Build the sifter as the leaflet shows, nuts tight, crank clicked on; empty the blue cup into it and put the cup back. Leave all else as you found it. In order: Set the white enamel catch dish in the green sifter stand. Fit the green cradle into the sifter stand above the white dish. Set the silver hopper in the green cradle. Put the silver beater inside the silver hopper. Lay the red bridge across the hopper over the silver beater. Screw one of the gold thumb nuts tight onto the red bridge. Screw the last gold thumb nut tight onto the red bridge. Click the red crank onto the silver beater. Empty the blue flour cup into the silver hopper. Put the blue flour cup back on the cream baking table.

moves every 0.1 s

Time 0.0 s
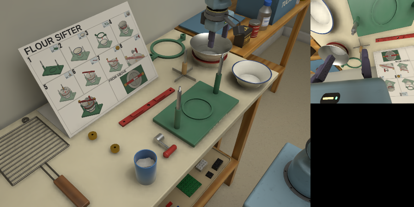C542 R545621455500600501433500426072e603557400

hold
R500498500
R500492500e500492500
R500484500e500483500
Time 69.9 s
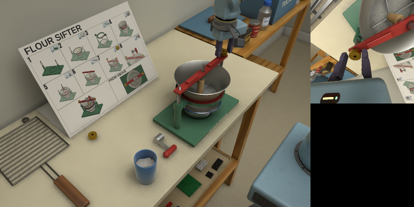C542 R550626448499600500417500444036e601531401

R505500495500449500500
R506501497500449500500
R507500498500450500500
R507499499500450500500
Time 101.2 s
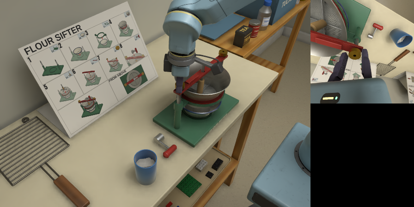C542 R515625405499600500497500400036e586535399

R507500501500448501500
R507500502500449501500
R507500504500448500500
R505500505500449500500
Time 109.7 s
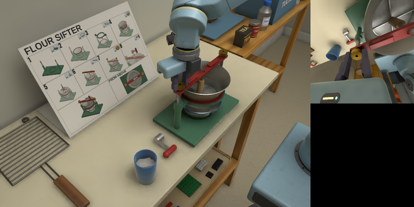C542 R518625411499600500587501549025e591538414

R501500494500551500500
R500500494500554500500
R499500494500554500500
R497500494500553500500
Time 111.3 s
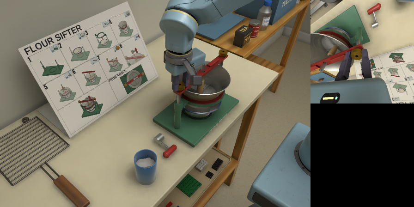C542 R513626408499600500412499452025e584536395

R496500506500554500500
R498500507500555500500
R499500507500555500500
R501500506500555500500
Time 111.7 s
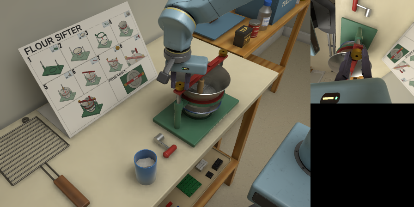C542 R513626410499600500405499530025e582536392

R502500506500556500500e501499496
R503500505500554501500
R504500504499554501500
R504500503499551500500
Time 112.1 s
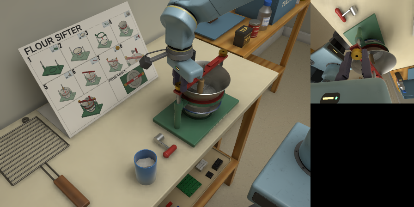C542 R514626412499600500458499591025e582535390

R504500502500543500500
R503500501500530500500
R501500500500514500500
hold
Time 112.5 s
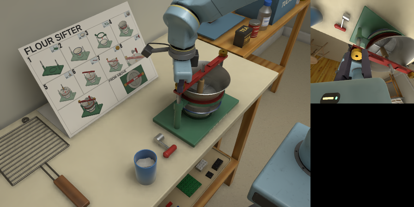C542 R516626413499600500502500600025e583535388

hold
R499500500500500500511
hold
R500500500
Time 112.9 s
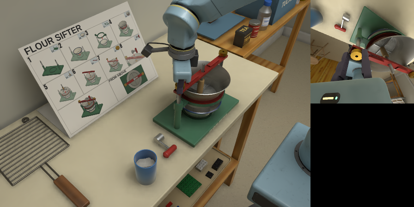C542 R515626413499600500503500600036e583535388

hold
R500499500500497500500
R498499501500484500500
R496499502500469500500
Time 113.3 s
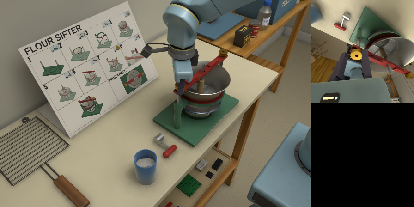C542 R515625413499600500492500600036e583535388

R494500500500457500500
R493500498500450500500
R494500496500447500500
R495500495500446500500
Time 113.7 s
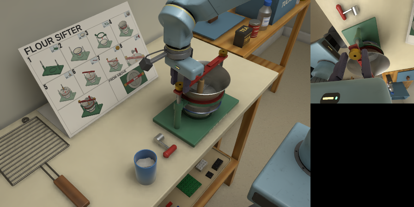C542 R513625412499600500429499570036e582536391

R497500494501446500500
R498500492500445500500
R499500492500443500500
R501500493500444500500
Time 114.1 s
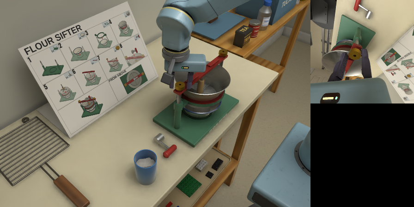C542 R511625409499600500400499495036e582536394

R503500493501445500500
R504500493500446500500
R505500494500447500500
R506500496500447500500
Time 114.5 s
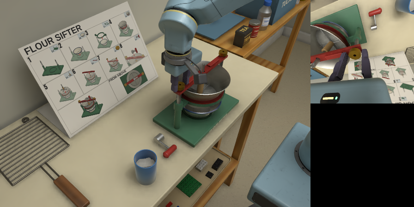C542 R513625407499600500436499423036e584536397

R506500497500446500500
R507501499500446500500
R507501500500447501500e508499510
R507500501500448501500e508499510
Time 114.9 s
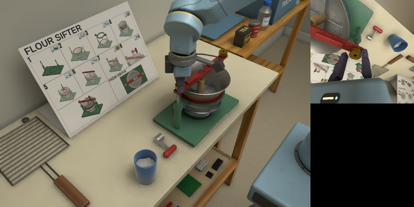C542 R516625406499600500510500400036e587535400

R507500503501448500500e507499509
R506500503501449500500
R505500505500449500500
R504500506500448500500
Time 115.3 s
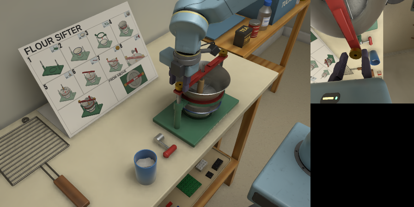C542 R518625407499600500577501437036e590535404

R503500506500449500500
R502500506500449500500
R500500508500448500500
R499500507500449500500
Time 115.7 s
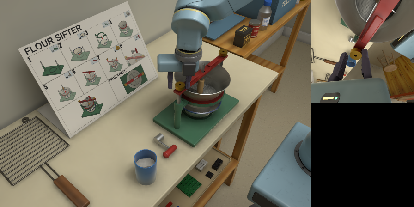C542 R519625410499600500600501509036e591536409

R498500506500451500500
R496500504500457500500
R496500503500468500464
R497501501500485500500
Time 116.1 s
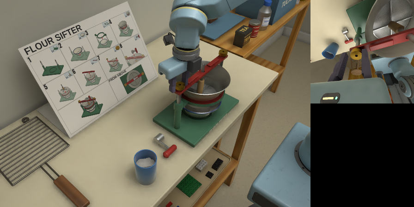C542 R518625412499600501575500567034e591538415

R500500499499503500500
R501500497499521500500
R502501496500536500500
R502501495500546500500
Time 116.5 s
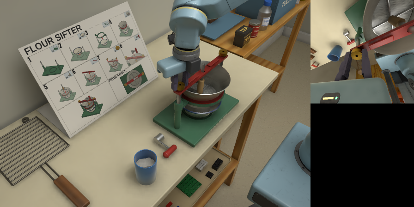C542 R518625411499600500589501545025e591538413

R501501494500552500500
R500500493500552500500
R498500493500552500500
R497500494500553500500
